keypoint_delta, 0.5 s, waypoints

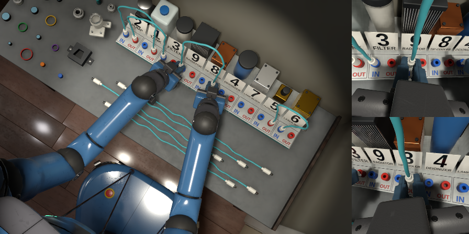R 118 1387 336, 16 72 68, 97 2 -26, 14. L 5 1387 406, 47 73 50, 74 -1 -67, 12. Base. Camera 1497, 0 99 17, 100 0 0

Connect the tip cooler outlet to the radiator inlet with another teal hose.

R499520506520492505494490512 L503520504498491516516490500 B500500500
